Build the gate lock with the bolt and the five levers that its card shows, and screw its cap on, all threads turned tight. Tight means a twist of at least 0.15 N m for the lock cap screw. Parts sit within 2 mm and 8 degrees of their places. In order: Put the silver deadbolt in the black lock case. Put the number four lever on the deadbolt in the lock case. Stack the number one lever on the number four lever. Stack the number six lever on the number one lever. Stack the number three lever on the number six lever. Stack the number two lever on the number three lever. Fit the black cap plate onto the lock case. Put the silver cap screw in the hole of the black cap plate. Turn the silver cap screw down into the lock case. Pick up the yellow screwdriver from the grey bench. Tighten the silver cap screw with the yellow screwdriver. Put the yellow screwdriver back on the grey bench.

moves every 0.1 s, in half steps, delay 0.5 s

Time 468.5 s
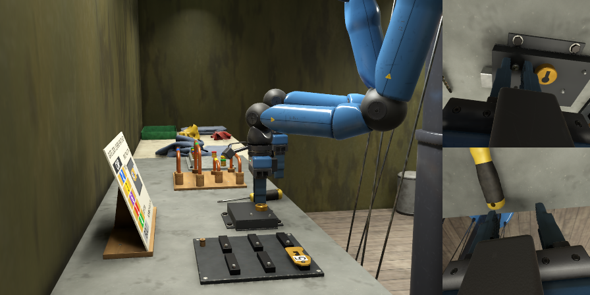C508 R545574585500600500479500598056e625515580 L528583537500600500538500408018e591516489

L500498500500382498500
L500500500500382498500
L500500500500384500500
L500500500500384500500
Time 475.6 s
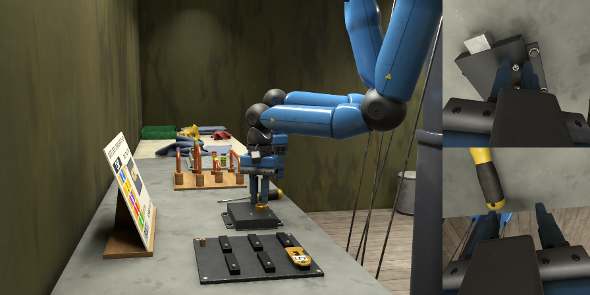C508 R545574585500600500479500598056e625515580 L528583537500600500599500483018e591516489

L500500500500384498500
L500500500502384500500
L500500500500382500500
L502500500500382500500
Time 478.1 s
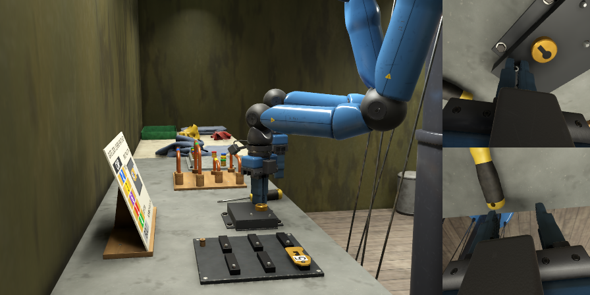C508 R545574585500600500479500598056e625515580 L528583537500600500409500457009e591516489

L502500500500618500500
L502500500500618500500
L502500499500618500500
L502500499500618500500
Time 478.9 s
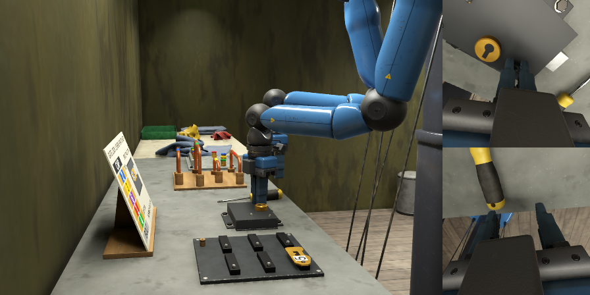C508 R545574585500600500479500598056e625515580 L528583537499600501479499598009e592516489

L502500499500618500500
L502500499500618500500
L502500499498618500500
L503500497498618500500
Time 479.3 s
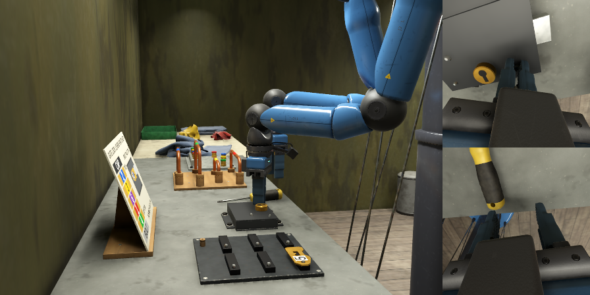C508 R545574585500600500479500598056e625515580 L528583537500600500554500584009e591516489

L501500496500618500500
L500500498500618500500
L500500498500618502500
L500500498500618502500
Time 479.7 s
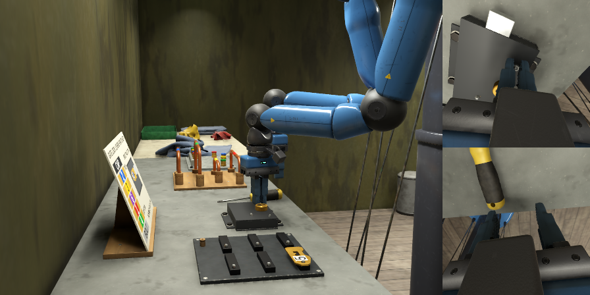C508 R545574585500600500479500598056e625515580 L528583537500600500599500511009e591516489

L500500498500618502500
L500500498500618500500
L500500498500616500500
L500500498500610500510
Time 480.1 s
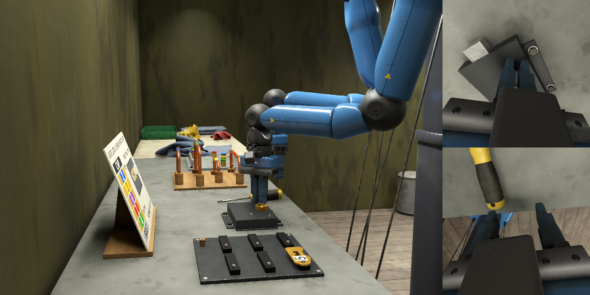C508 R545574585500600500479500598056e625515580 L528583537500600500570500429009e591516489

L500500498500568502509
L500500498500524502500
L500500500500504500500
hold
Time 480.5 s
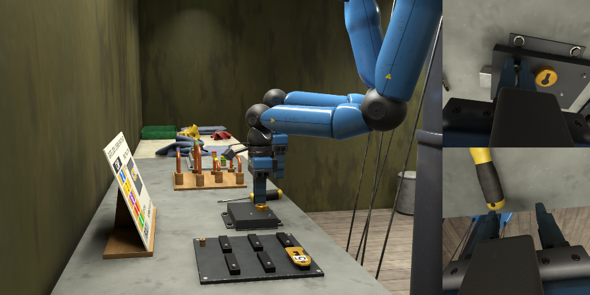C508 R545574585500600500479500598056e625515580 L528583537500600501478501402009e591516489

hold
hold
hold
hold
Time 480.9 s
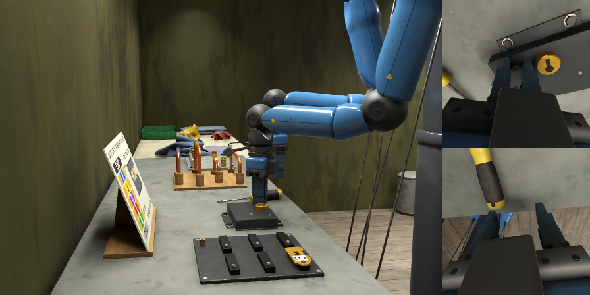C508 R545574585500600500479500598056e625515580 L528583537500600500458500409018e592517488

L500498500500450500500
L500498500500400500500
L500500500500384500500
L500500500500382500500
L500500500500382498500
L500500500500384498500
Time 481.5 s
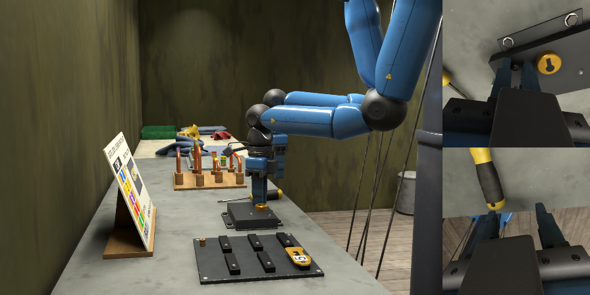C508 R545574585500600500479500598056e625515580 L528583537500600500473500404018e591516489

L500500498500382500500
L502500499500382500500
L502500500500382500500
L500498500500382500500
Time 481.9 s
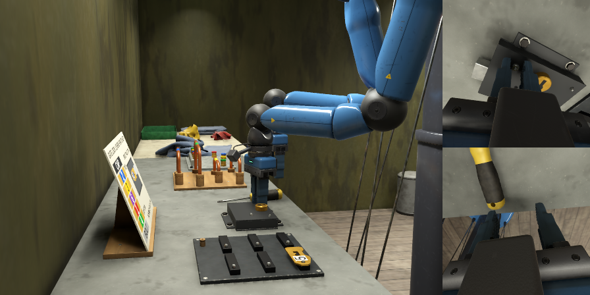C508 R545574585500600500479500598056e625515580 L528583537500600500567500426018e591516489

L500498500500384500500
L500500500500384498500
L500500500500382498500
L500500500500382500500
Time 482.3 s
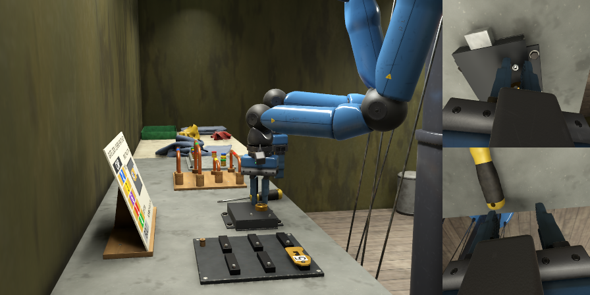C508 R545574585500600500479500598056e625515580 L528583537500600500600500506018e592517489

L500500500500382500500
L500500500500382500500
L500498500500382500500
L500498500500384500500
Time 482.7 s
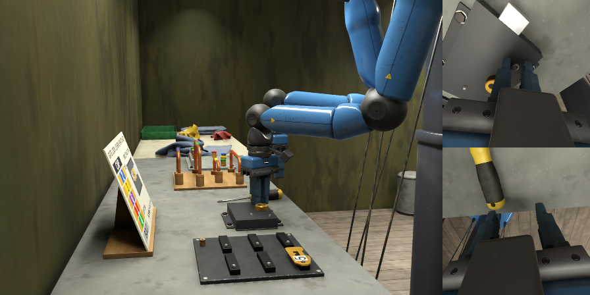C508 R545574585500600500479500598056e625515580 L528583537500600500558500582018e591516489

L500500500500382500500
L500500500500382500500
L500500500500384500500
L500500500502382500500
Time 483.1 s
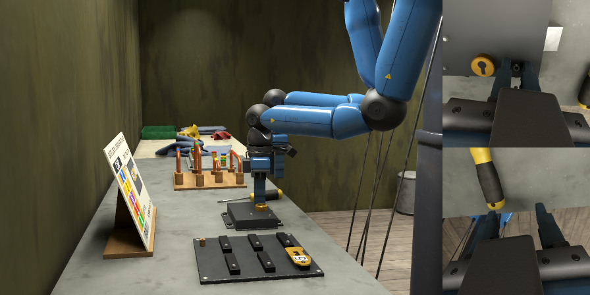C508 R545574585500600500479500598056e625515580 L528583537500600500483500599018e591516489

L502500500502382500500
L502500500500384500500
L500498500500382500500
L500498500500390500482
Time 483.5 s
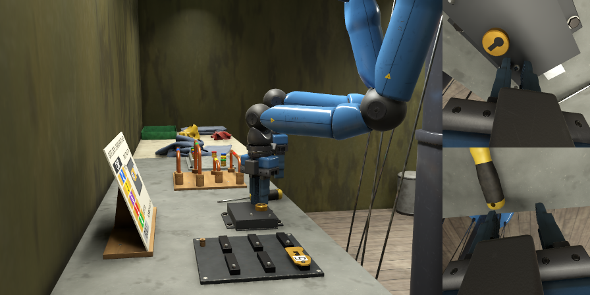C508 R545574585500600500479500598056e625515580 L528583537500600500412500548018e591516489

L500500500500432500500
L500500500500476500500
hold
hold
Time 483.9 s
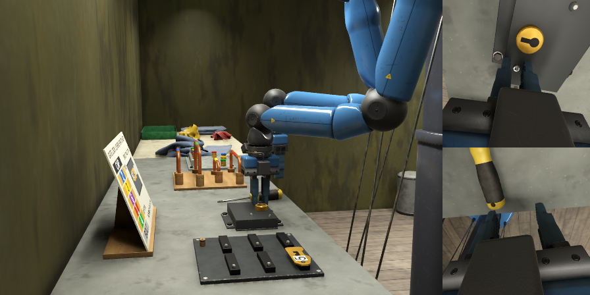C508 R545574585500600500479500598056e625515580 L528583537500600500412500452018e592516489

hold
hold
hold
L500500500500550500500
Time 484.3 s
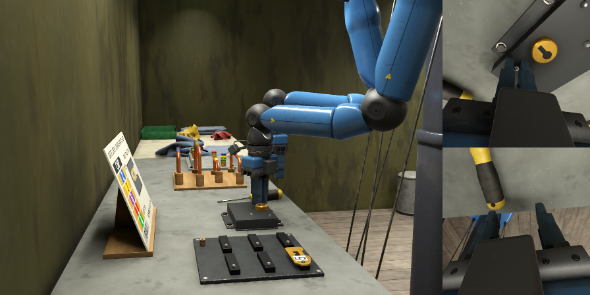C508 R545574585500600500479500598056e625515580 L528583537500600500424500435010e591516489

L500500500500600500500
L500500500500616500500
L500500500500618500500
L502500500500618500500
L502500500500618500500
L502500500500618500500
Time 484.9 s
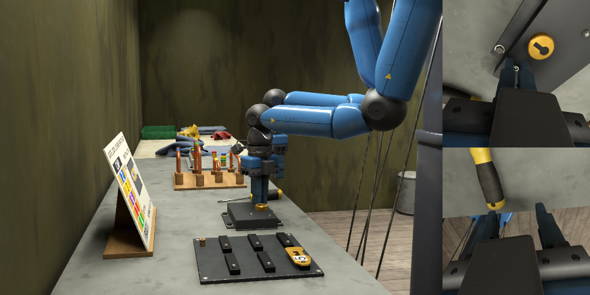C508 R545574585500600500479500598056e625515580 L528583537500600500402500478009e591516489

L502500500500618500500
L502500499500618500500
L502500499500618500500
L502500499500618500500
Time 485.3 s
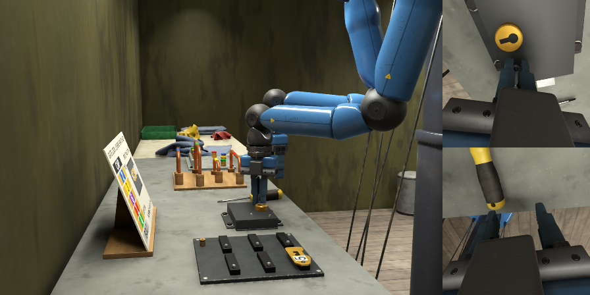C508 R545574585500600500479500598056e625515580 L528583537500600500422500563009e591516489

L502500499500618500500
L502500499498618500500
L502500499498618501500
L502500499500618502500
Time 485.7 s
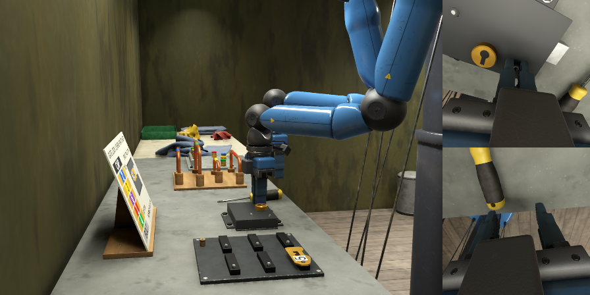C508 R545574585500600500479500598056e625515580 L528583537500600501501499600009e591516489

L502500499500618500500
L503500497498618500500
L503500497498618500500
L501500496498618500500
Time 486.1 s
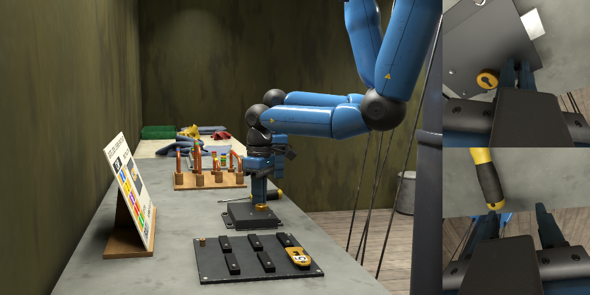C508 R545574585500600500479500598056e625515580 L528583537500600501579500562009e591516489

L500500498500618500500
L500500498500618502500
L500500498500618502500
L500500498500616500500
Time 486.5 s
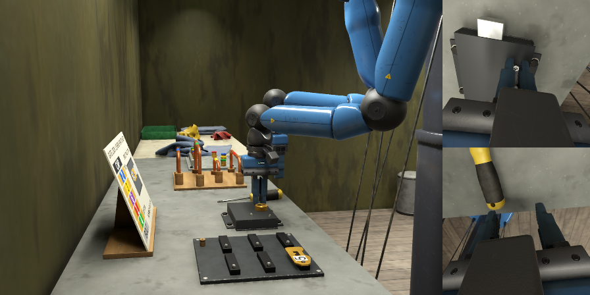C508 R545574585500600500479500598056e625515580 L528583537500600501597500477009e591516489

L500500498500618500500
L500500498500618502500
L500500498500610502510
L500500498500568500509
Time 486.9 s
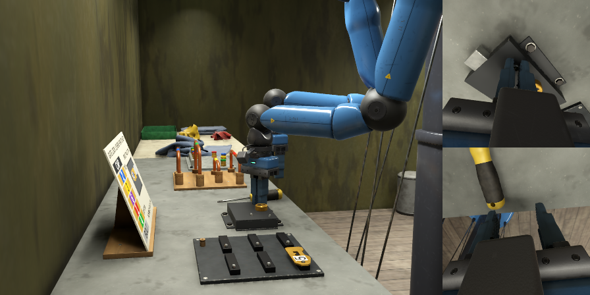C508 R545574585500600500479500598056e625515580 L528583537500600500552500415009e591516489

L500500498500524500500
hold
hold
L500498502
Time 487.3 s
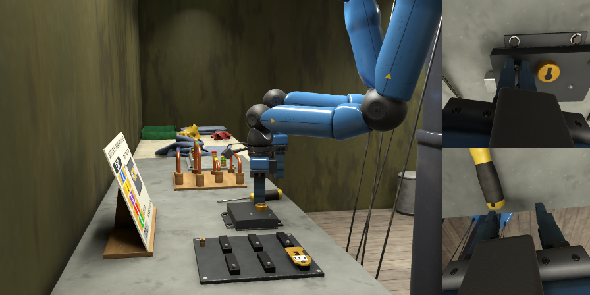C508 R545574585500600500479500598056e625515580 L528583537500600500468500405009e592516489

hold
hold
hold
hold
hold
